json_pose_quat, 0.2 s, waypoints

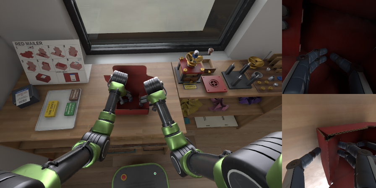R 510 -84 55, 16 38 -91, 4 92 40, 42, tips 0 -30 145, 12 30 146, -12 28 146. L 573 34 20, 7 -39 -92, -15 91 -40, 6, tips 0 11 143, 12 -13 147, -12 -13 147. Base. Camera 97 -8 819, 54 -5 -84, -10 -99 0
{"right": {"position": [0.510, -0.084, 0.055], "rotation": [0.075, 0.038, 0.976, 0.200], "gripper": 0.042, "thumb": [0.000, -0.030, 0.145], "index": [0.012, 0.030, 0.146], "middle": [-0.012, 0.028, 0.146]}, "left": {"position": [0.573, 0.034, 0.020], "rotation": [0.022, -0.080, 0.976, -0.201], "gripper": 0.006, "thumb": [0.000, 0.011, 0.143], "index": [0.012, -0.013, 0.147], "middle": [-0.012, -0.013, 0.147]}, "base": [0.000, 0.000, 0.000]}

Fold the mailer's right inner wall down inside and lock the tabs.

{"right": {"position": [0.511, -0.085, 0.033], "rotation": [0.049, 0.041, 0.990, 0.129], "gripper": 0.030, "thumb": [0.000, -0.024, 0.144], "index": [0.012, 0.023, 0.145], "middle": [-0.012, 0.023, 0.146]}, "left": {"position": [0.570, 0.036, 0.004], "rotation": [0.017, -0.081, 0.977, -0.199], "gripper": 0.043, "thumb": [0.000, 0.047, 0.150]}}
